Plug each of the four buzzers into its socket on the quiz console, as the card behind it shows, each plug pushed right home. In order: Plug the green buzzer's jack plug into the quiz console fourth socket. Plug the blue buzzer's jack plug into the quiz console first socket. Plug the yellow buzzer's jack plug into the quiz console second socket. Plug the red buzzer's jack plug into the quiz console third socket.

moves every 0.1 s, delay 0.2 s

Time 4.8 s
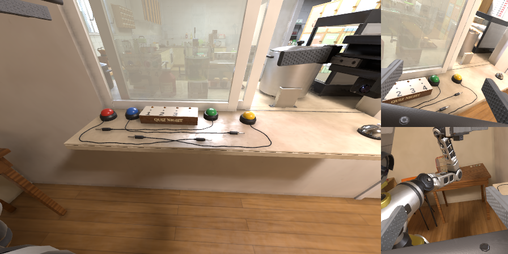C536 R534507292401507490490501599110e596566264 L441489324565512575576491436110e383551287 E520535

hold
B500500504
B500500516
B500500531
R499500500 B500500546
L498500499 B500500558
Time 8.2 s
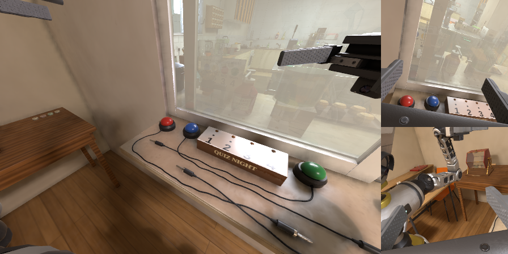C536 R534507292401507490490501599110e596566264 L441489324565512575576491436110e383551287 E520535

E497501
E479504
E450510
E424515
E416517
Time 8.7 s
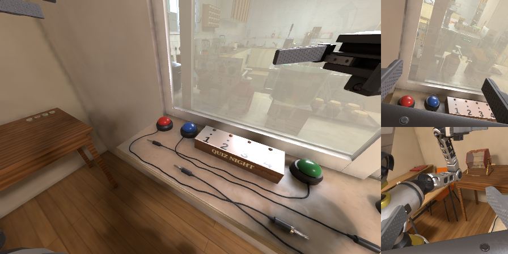C537 R529506295402507483483501598110e593566271 L435489319559512580581491442110e380551278 E516536

E432514
hold
hold
hold
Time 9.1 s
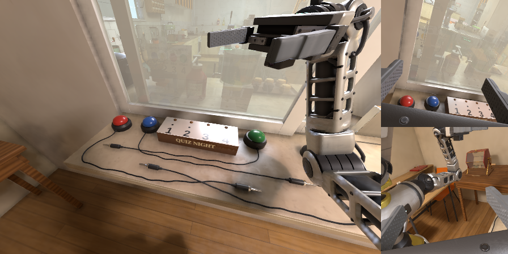C540 R508505302411507454454501589110e576565298 L411488297532512594594491468110e371549241 E498540

hold
hold
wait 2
R492499500500503498496
R482499499499507496487
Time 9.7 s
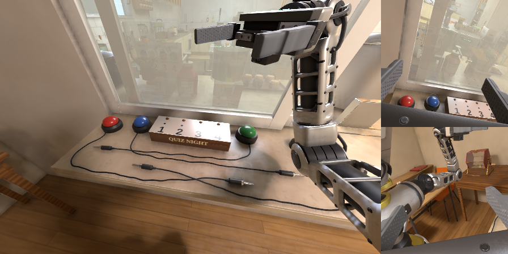C540 R507505302412507452452501588110e575565300 L410488295531512594595491470110e370549239 E497540

R468501500498512492500
R456505502497517488490
R448511505497519485500
R445518507497520485490
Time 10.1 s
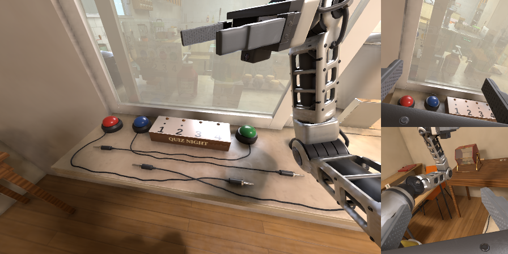C540 R494506302407516467468508594087e575560302 L410488295531512594595491470110e370549239 E497540

R446525510497518486500e483482511
R448531513498516487491e477486510
R451535515499514488500e475490508
R454538515499512489491
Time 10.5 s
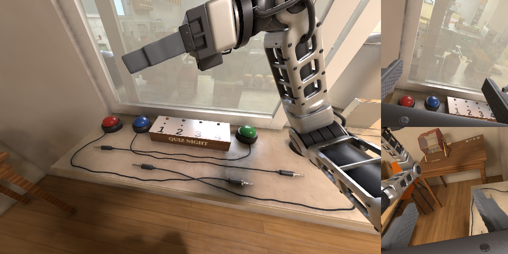C540 R471516306407536490495515599068e569551307 L410488295530512594595491471110e370549238 E497540

R456541516499510490500
R458543517500508491491
R460545518501506492500
R462546518501504492493
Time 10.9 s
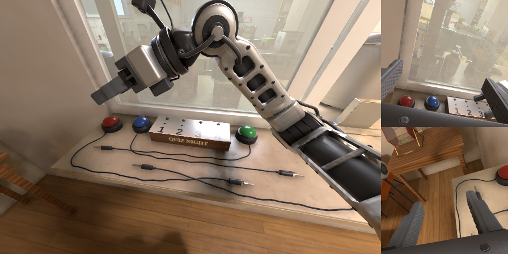C540 R453533313413549503512515598050e557550309 L410488295530512594595491471110e370549239 E497540

R464547518502503493500
R466549518503501494500
R468550518504499495500
R470550518504497495500
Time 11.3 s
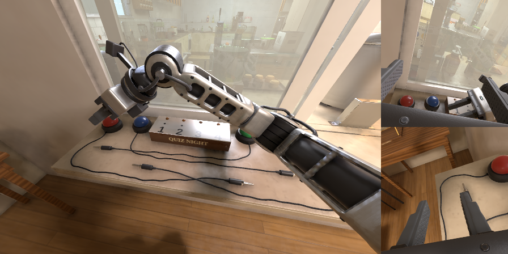C540 R437552320419558507517511598043e546553308 L410488295530512594595491471110e370549239 E497540

R472549517505496496500
R476545515506495498500
R484535511505495499500
R490523507503497500500
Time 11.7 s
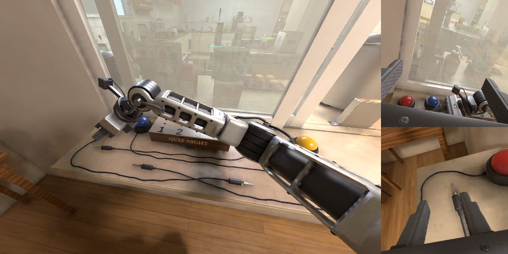C540 R425572327421561507511503599043e536557304 L410488295530512594595491471110e370549239 E497540

R495512503502499500500
hold
hold
hold
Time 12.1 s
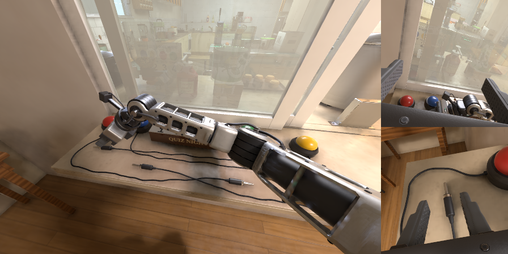C540 R423579329421561507509500600043e533559303 L410488295531512594595491470110e370549239 E497540

R498504501500500500484
R494510501
R490516501
R489520502
R491520502
